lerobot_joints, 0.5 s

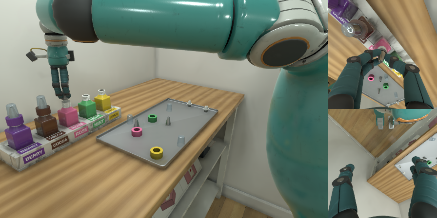R joints 111 53 -47 120 122 -108 11, 293 -83 1162, 0 0 -100, 0 100 0, 126, tips 0 -75 146, 12 74 147, -12 74 147. L joints 56 88 -41 61 -88 91 -15, 446 631 952, 0 1 -100, 100 -5 0, 5, tips 0 12 145, 12 -10 147, -12 -9 146. Torso joints 466. Base. Camera -246 528 1170, 87 -30 -39, -31 -95 3
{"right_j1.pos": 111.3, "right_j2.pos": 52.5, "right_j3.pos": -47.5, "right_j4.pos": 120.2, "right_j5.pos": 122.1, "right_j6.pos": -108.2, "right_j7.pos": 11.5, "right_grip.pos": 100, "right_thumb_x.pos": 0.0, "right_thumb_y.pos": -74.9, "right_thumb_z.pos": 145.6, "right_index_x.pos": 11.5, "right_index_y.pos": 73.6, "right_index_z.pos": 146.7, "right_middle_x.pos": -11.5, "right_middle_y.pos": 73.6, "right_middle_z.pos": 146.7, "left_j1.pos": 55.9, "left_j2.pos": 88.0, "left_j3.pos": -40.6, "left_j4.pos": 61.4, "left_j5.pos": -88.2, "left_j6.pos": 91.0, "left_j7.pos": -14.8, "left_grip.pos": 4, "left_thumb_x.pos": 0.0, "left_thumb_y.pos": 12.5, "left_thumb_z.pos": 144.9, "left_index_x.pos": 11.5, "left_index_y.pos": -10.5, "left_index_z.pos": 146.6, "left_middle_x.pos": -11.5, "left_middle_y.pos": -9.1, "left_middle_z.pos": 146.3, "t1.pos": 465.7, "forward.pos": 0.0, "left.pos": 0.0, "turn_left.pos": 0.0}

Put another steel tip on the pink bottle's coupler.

{"right_j1.pos": 111.3, "right_j2.pos": 52.5, "right_j3.pos": -47.5, "right_j4.pos": 120.2, "right_j5.pos": 122.1, "right_j6.pos": -108.2, "right_j7.pos": 11.5, "right_grip.pos": 100, "right_thumb_x.pos": 0.0, "right_thumb_y.pos": -74.9, "right_thumb_z.pos": 145.6, "right_index_x.pos": 11.5, "right_index_y.pos": 73.6, "right_index_z.pos": 146.8, "right_middle_x.pos": -11.5, "right_middle_y.pos": 73.6, "right_middle_z.pos": 146.8, "left_j1.pos": 54.9, "left_j2.pos": 87.5, "left_j3.pos": -40.8, "left_j4.pos": 61.4, "left_j5.pos": -88.2, "left_j6.pos": 89.6, "left_j7.pos": -14.9, "left_grip.pos": 0, "left_thumb_x.pos": 0.0, "left_thumb_y.pos": 4.8, "left_thumb_z.pos": 141.8, "left_index_x.pos": 11.5, "left_index_y.pos": -4.1, "left_index_z.pos": 144.4, "left_middle_x.pos": -11.5, "left_middle_y.pos": -4.9, "left_middle_z.pos": 144.7, "t1.pos": 465.6, "forward.pos": 0.0, "left.pos": 0.0, "turn_left.pos": 0.0}
